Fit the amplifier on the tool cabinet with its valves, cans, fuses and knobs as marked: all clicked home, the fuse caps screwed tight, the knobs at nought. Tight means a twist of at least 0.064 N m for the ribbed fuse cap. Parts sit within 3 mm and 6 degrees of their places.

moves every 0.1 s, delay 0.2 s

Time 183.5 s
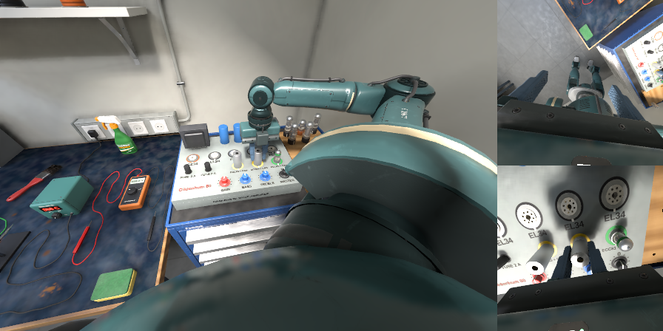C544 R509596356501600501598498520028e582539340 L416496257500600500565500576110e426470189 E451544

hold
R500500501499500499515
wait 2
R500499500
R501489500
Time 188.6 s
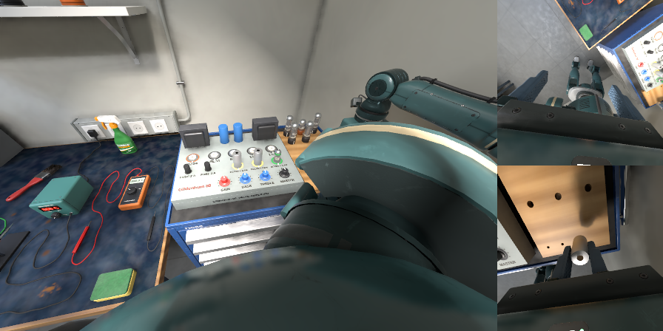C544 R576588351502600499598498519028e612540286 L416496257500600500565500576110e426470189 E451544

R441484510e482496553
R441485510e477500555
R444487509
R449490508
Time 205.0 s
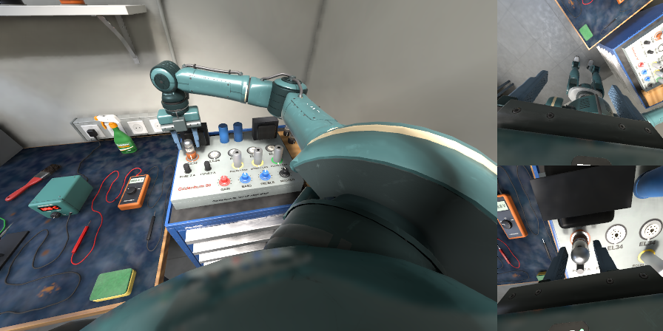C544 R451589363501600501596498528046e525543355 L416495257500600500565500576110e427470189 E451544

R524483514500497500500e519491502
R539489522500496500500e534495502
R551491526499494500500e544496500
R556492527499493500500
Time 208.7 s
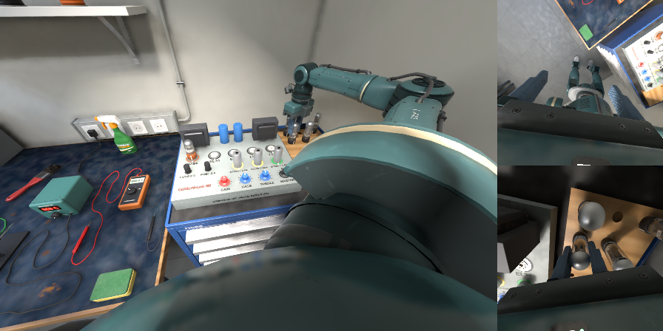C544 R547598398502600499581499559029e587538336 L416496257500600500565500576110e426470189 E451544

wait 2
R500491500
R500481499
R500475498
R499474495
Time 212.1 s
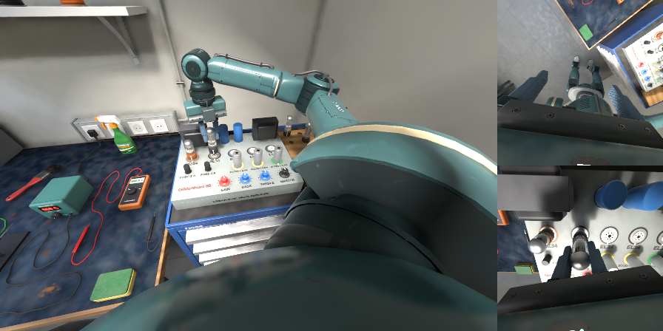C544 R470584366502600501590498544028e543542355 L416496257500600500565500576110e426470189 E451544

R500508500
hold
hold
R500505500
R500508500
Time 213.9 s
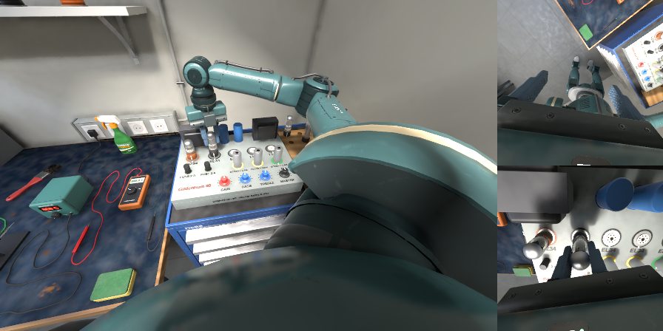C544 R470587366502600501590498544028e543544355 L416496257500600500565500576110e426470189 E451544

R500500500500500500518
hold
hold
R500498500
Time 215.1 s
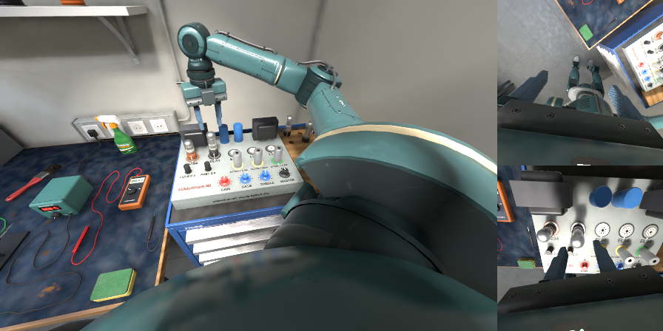C544 R473571367502600501589497545046e542538356 L416496257500600500565500576110e427470189 E451544

R556504513499486500500
R559506515500486500500
R559507517500486500500
R559507518500485499500
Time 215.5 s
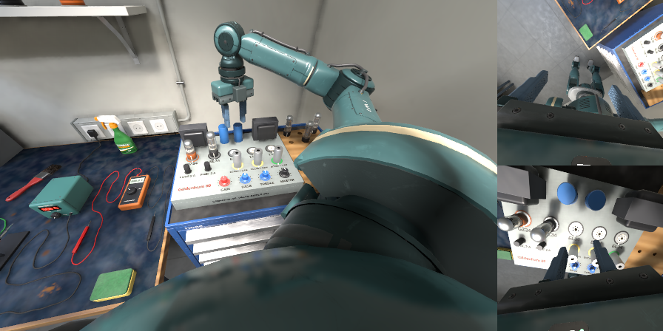C544 R494572372502600500580498561046e559538352 L416496257500600500565500576110e426470189 E451544

R559507520500485499500
R558508521500485500500
R558508523500486500500
R558508524500486499500
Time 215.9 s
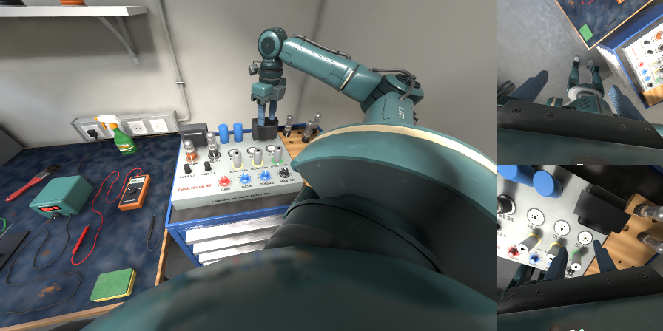C544 R516574379502600500566499575046e578539342 L416496257500600500565500576110e426470189 E451544

R556509525500485499500
R554509527500485500500e513501489
R551509527501486500500e507502493
R545509525501488500500e503501497
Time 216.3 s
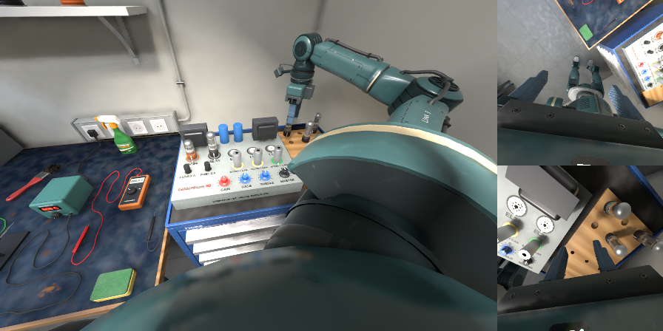C544 R544579391502600498546500589046e589537334 L416496257500600500565500576110e426470189 E451544

R533508519500492499500
R521506513500496499500
R510504507
hold
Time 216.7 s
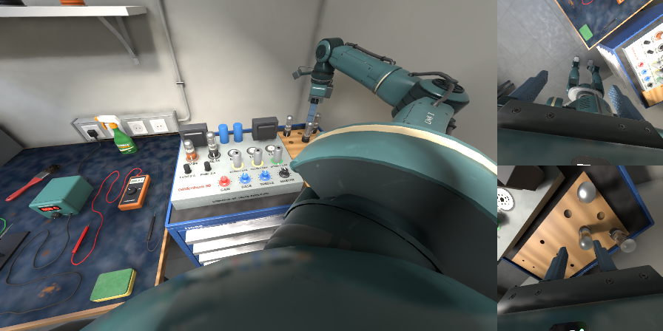C544 R561582400502600498533501594046e590538332 L416496257500600500565500576110e426470189 E451544

hold
hold
hold
R499509501
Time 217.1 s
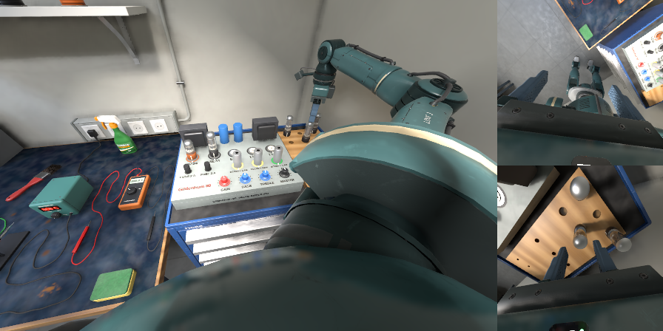C544 R563583401502600498532501595046e590538333 L416496257500600500565500576110e426470189 E451544

R499519501
R500524501
R500524500
R499522500
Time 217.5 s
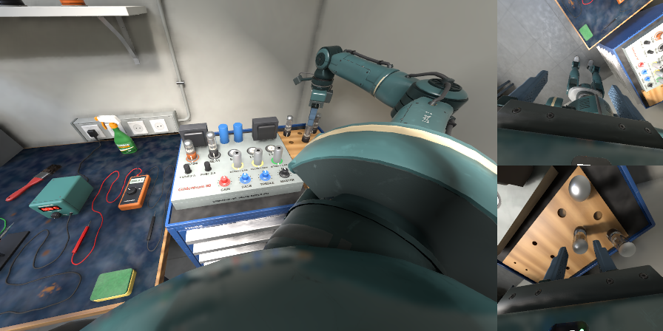C544 R563587402502600498532501595046e590538333 L416496257500600500565500576110e426470189 E451544

R500518500
R500510500
hold
hold
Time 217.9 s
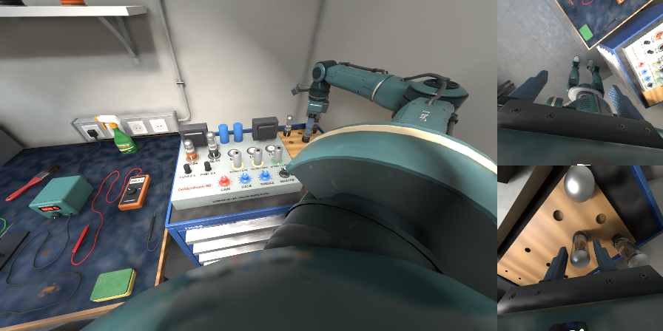C544 R563597401502600498532501595046e590538333 L416496257500600500565500576110e426470189 E451544

R500500500501500500460
R500500500501500500460
R500500500500500500460
R500500500500500500465
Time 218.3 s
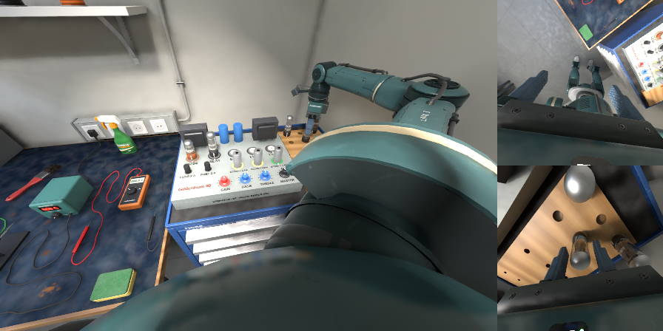C544 R563597401502600499532500595044e590538332 L416496257500600500565500576110e426470189 E451544

hold
hold
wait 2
R500491500
R500482500
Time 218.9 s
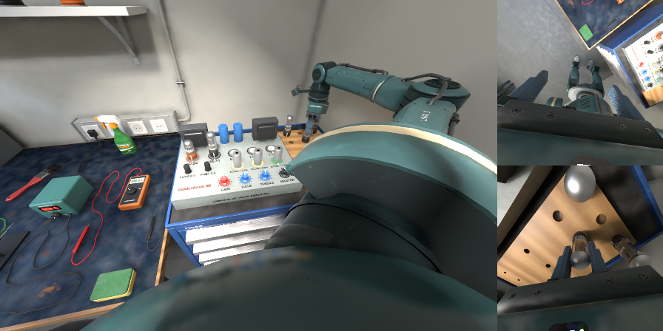C544 R563597401502600499532500595028e591538332 L416496257500600500565500576110e426470189 E451544

R500478499
R497477496
R489479488500504500500
R480483480500508500500
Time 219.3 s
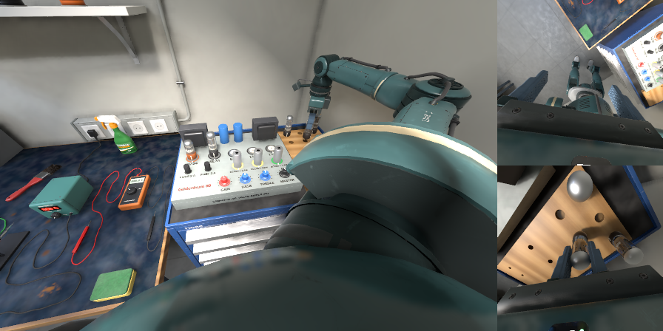C544 R563591401502600499532500595028e591537332 L416496257500600500565500576110e426470189 E451544

R470484472499512500500
R461484467499516501500e504503497
R455485467500518501500
R452488469499518500500
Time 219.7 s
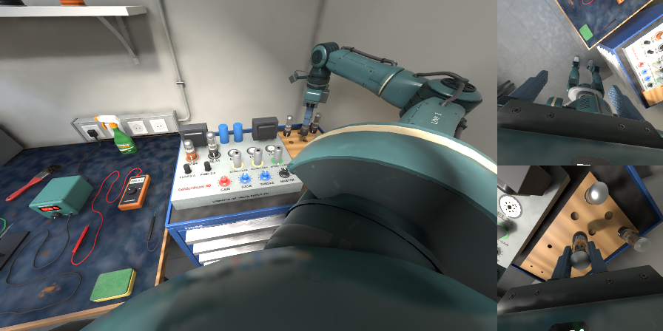C544 R557584395502600500540499592028e593537330 L416496257500600500565500576110e426470189 E451544

R449490471499517500500
R447492475499518501500
R445494478499518501500
R444496482500518500500
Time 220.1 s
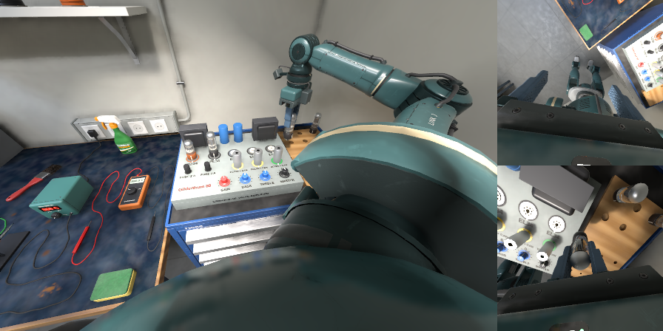C544 R537578381503600500562498578028e590538333 L416496257500600500565500576110e426470189 E451544

R443499485500518500500
R443501489500518500500
R447503493500517501500
R453505497500514501500e463501518
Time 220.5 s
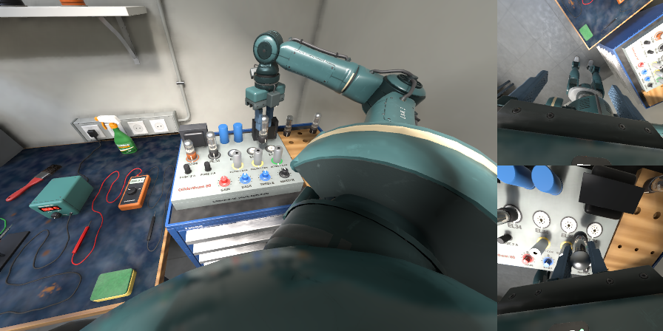C544 R510576371503600501583497556028e577539343 L416496257500600500565500576110e426470189 E451544

R466506500500509501500e472499512
R478505501500504500500
R490503501
R497501500
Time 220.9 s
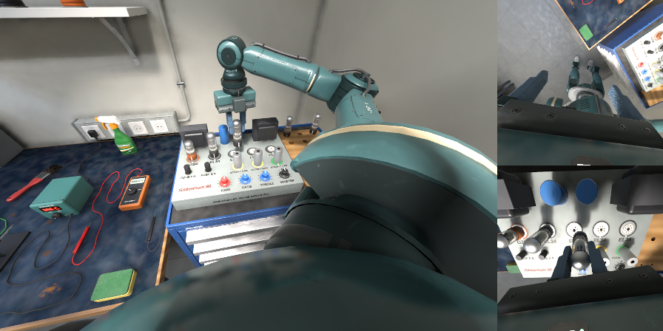C544 R492578369502600500592498539028e561540351 L416497257500600500565500576110e426470189 E451544

hold
hold
R501505501500506501500
R501510501500511501500
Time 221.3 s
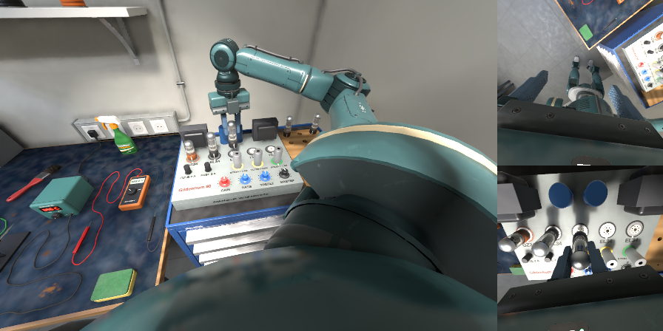C544 R488579369503600500593497537028e558540352 L416497257500600500565500576110e426470189 E451544

R501512501500508500500
R500511500
R499509500500501500500
R500507500
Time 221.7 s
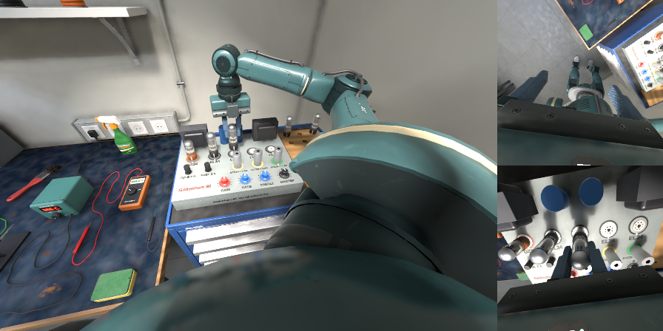C544 R488583369502600500596498527028e559541352 L416497257500600500565500576110e426470189 E451544

R501508500
R500510500
R500507500
hold
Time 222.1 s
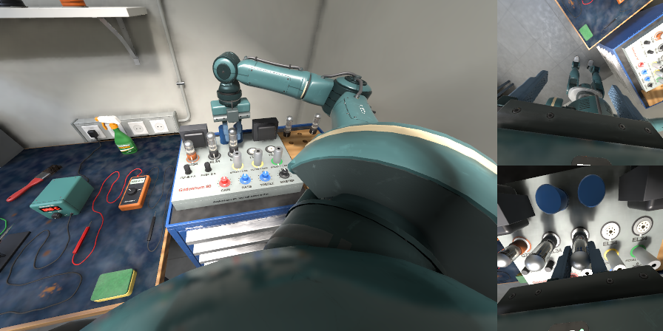C544 R488586369502600500596498526028e560542352 L416497257500600500565500576110e426470189 E451544

hold
R500504500
R500507500
R500510500
R500512500
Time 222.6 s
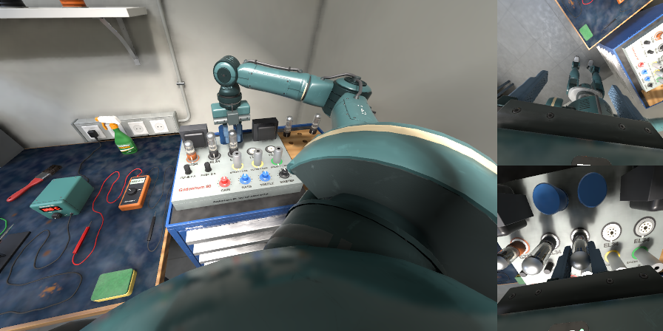C544 R488588369502600501596498526028e560543352 L416497257500600500565500576110e426470189 E451544

R500514501
R500514500
hold
hold
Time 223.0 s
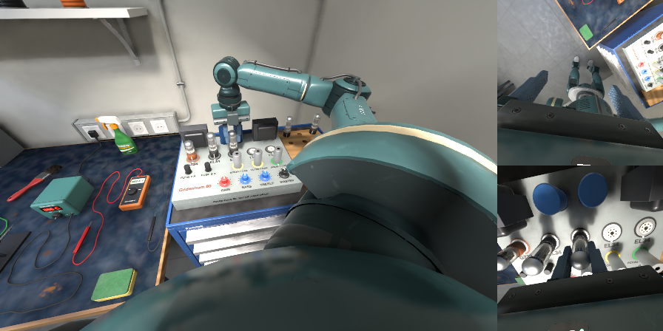C544 R488588370502600501596498526028e559543352 L416497257500600500565500576110e426470189 E451544

R501510500
R501505500
R501502500
R500499500
hold
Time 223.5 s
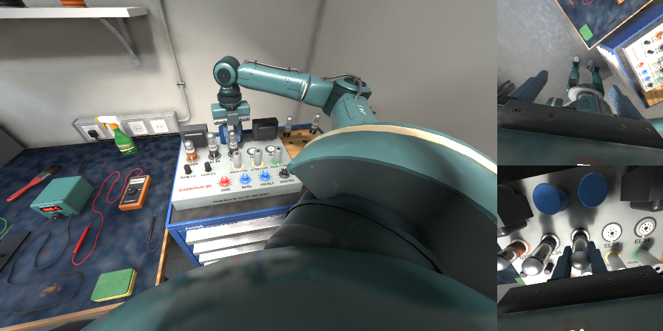C544 R488588370502600501596498526028e560543352 L416497257500600500565500576110e426470189 E451544

hold
R500499500500500500517
R500500500
hold
R500499500
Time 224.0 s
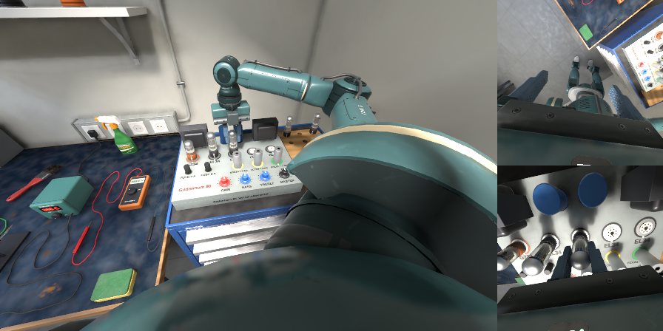C544 R488588369502600501596498526032e560543352 L416497257500600500565500576110e426470189 E451544

R500488500
R500476500
R501470500
R502469501
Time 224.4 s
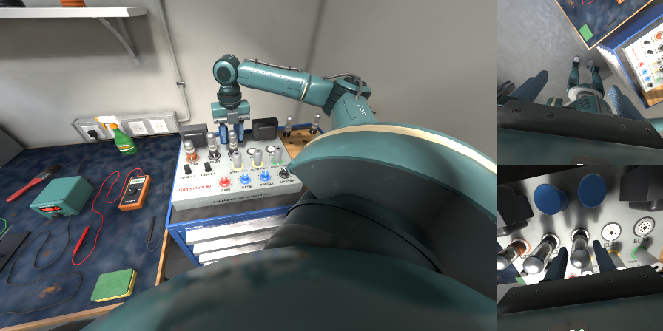C544 R488587369502600501596498526045e559542352 L416497257500600500565500576110e426470189 E451544

R510475507500502500500
R521484515500505500500
R533490525500509500500
R543494533500511500500
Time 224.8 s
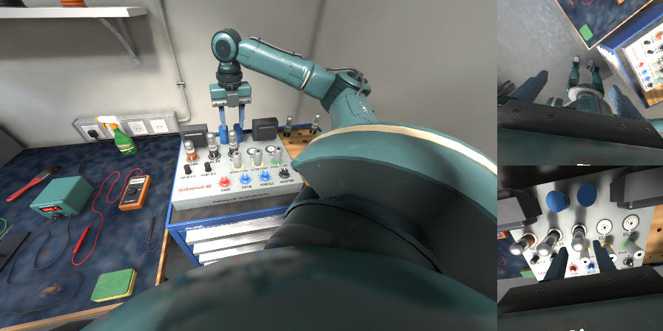C544 R488574370502600501597498526045e559540352 L416497257500600500565500576110e426470189 E451544

R548498537500513500500
R550501537500513500500
R549503537500513499500
R549505538500513499500
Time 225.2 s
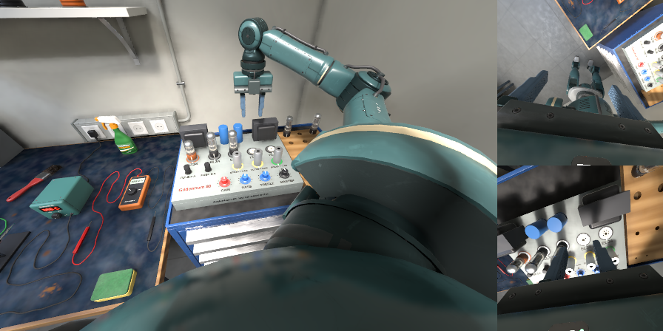C544 R506570384502600500600498509045e568539349 L416497257500600500565500576110e426470189 E451544

R549509537500512500500
R548512536501512500500
R543517533501511500500
R536521529501510500500
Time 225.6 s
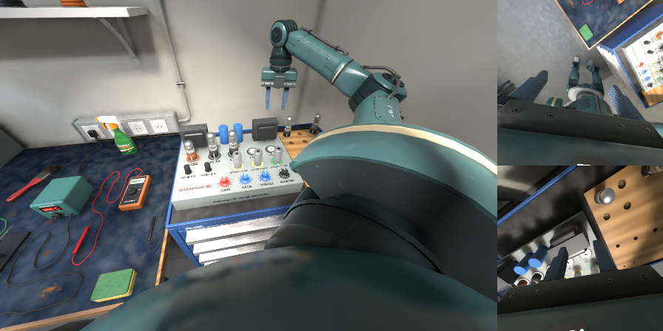C544 R528573401502600499599498490045e573539346 L416497257500600500565500576110e426470189 E451544

R524521519
R511519510
R503512503500500499500
R500504501
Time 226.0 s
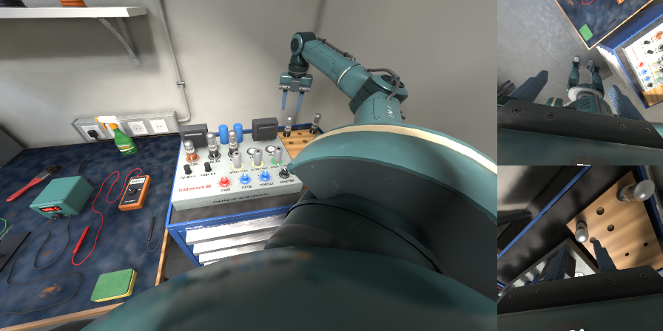C544 R543579412501600499597499477045e573540346 L416497257500600500565500576110e426470189 E451544

hold
hold
R499510500500490500500
R500520500500482500500
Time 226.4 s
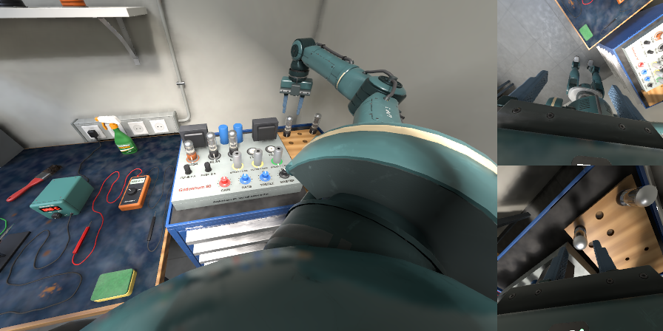C544 R544584414502600499597498477045e573540346 L416497257500600500565500576110e426470189 E451544

R501524500500487500500
R500524500
R500522500
R500518500501500500460
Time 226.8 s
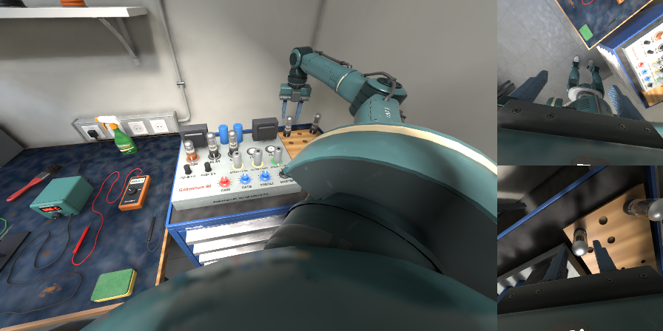C544 R544591413502600499600498493045e574541345 L416497257500600500565500576110e426470189 E451544

R500510500501500500460
R500503500500500500460
hold
hold
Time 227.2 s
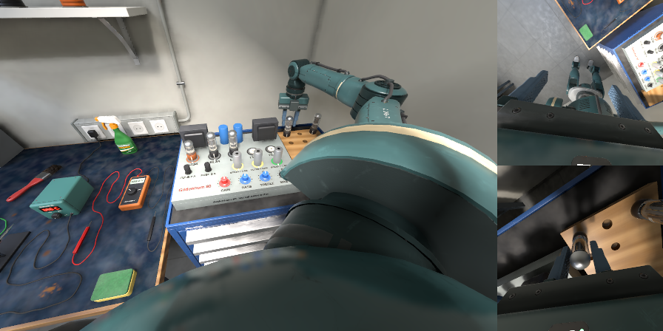C544 R544598413502600499600498494031e575542345 L416497257500600500565500576110e426470189 E451544

hold
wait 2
R500490500
R500480500
R501475498
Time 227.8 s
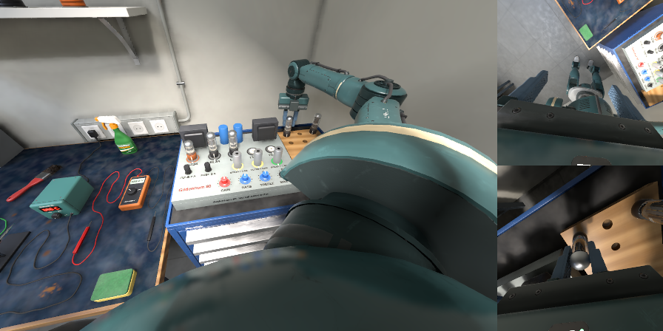C544 R544598413502600499600498494028e574542345 L416497257500600500565500576110e426470189 E451544

R502475494
R505476482500499500500
R506478469500497500500
R505478456500494500500
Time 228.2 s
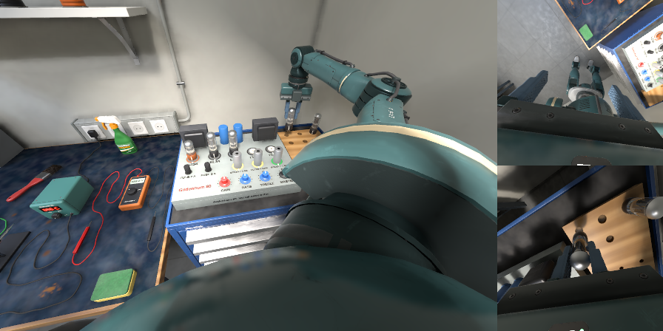C544 R545587411502600500600498494028e575541344 L416497257500600500565500576110e426470189 E451544

R502478446499493500500
R493480442499492501500
R482483444499491501500e519498480
R468488452499490500500e505502494
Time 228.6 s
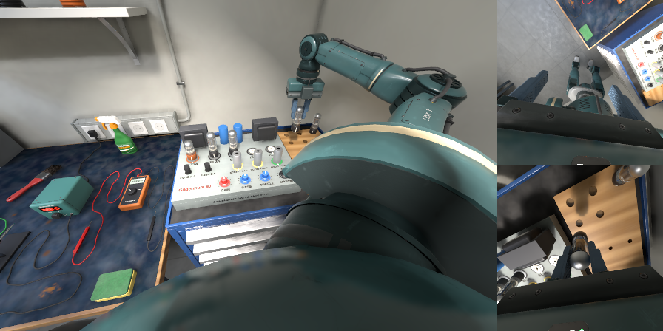C544 R547578391502600500600498503028e589536334 L416497257500600500565500576110e426470189 E451544

R455493462499489500500
R446499475499490500500
R441504487499491500500
R444508498499492500500
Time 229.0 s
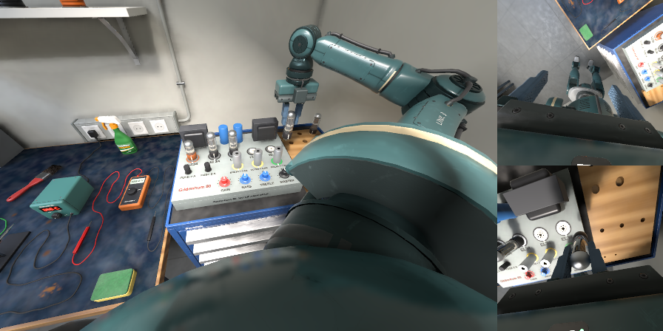C544 R535573374502600501599498516028e593535330 L416497257500600500565500576110e426470189 E451544

R450511504499494501500
R464512506500497501500
R478512505
R490507503
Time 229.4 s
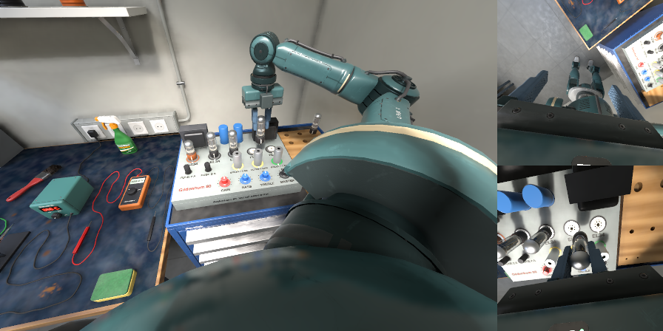C544 R511576371502600500596498527028e578539343 L416497257500600500565500576110e426470189 E451544

hold
hold
hold
R500508500
R500515500500501500500
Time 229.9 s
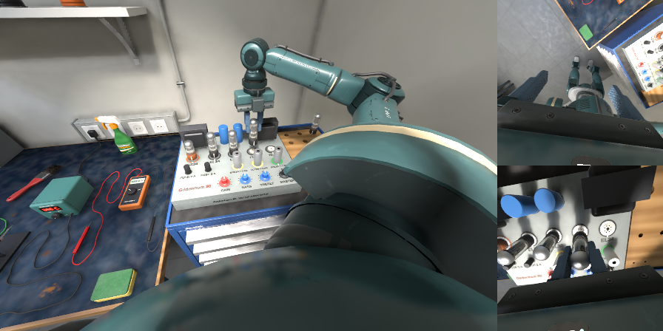C544 R505579373502600500596498528028e573541346 L416497257500600500565500576110e426470189 E451544

R500515500
R500511500
R500511500
R500511500
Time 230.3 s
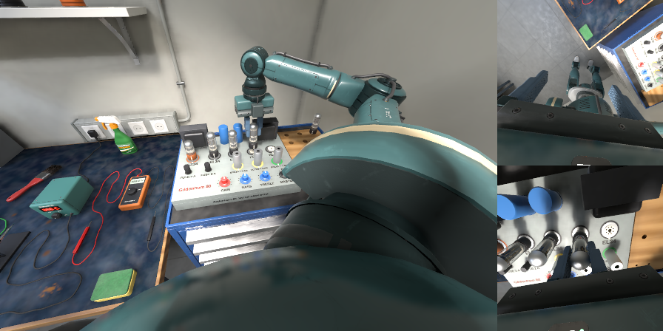C544 R505584373502600500596498527028e574541345 L416497257500600500565500576110e426470189 E451544

R500508500
hold
hold
hold
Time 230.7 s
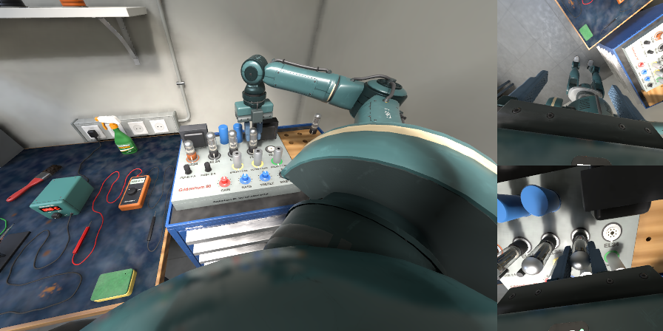C544 R505588373502600500596498527028e574542345 L416497257500600500565500576110e426470189 E451544

R500505500
R500507500
R500510500
R500512501
R500514501
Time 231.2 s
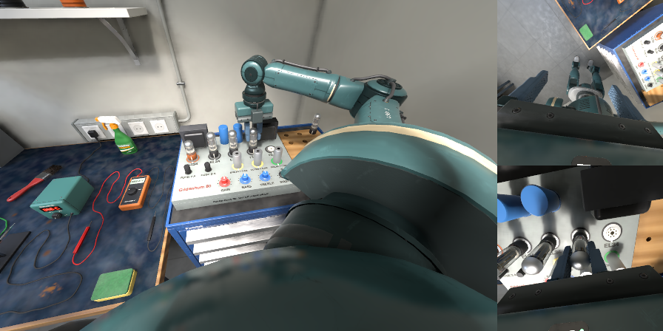C544 R505588373502600501596498527028e574542346 L416497257500600500565500576110e426470189 E451544

R500515500
hold
R500514500
R500510500
R500505500
R500502500
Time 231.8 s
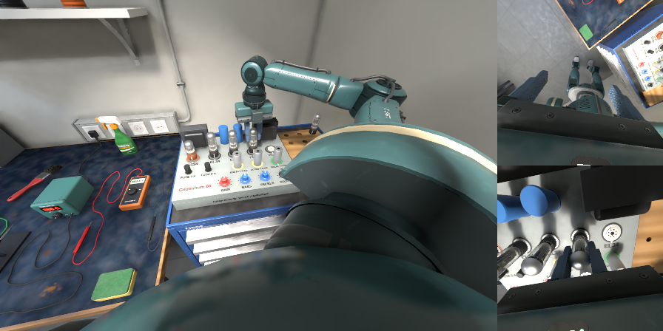C544 R505588373502600501596498527028e574542346 L416497257500600500565500576110e426470189 E451544

R500499500
hold
hold
hold
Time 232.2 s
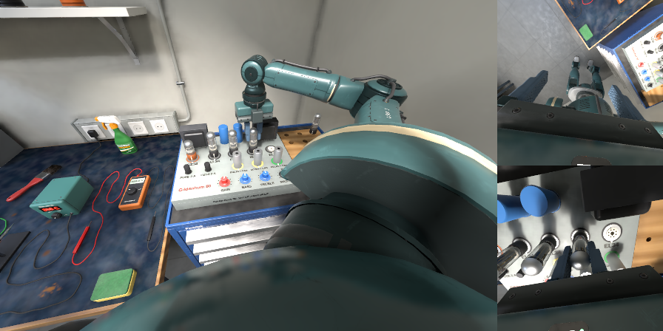C544 R505588373502600501596498527028e574542345 L416496257500600500565500576110e426470189 E451544

R500499500500500500517
R500500500
hold
R500499500
R500489500
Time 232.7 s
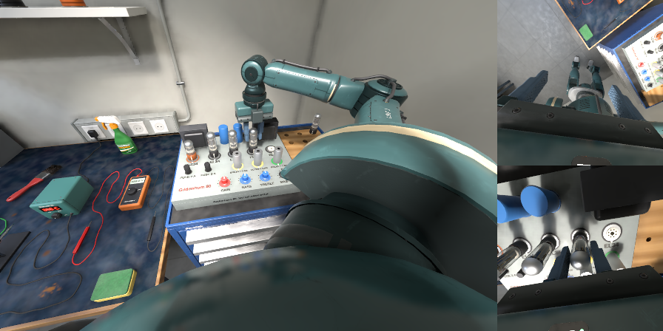C544 R505588373502600501596498527036e574542345 L416497257500600500565500576110e426470189 E451544

R500477500
R500470500
R501470502
R507477511500502500500
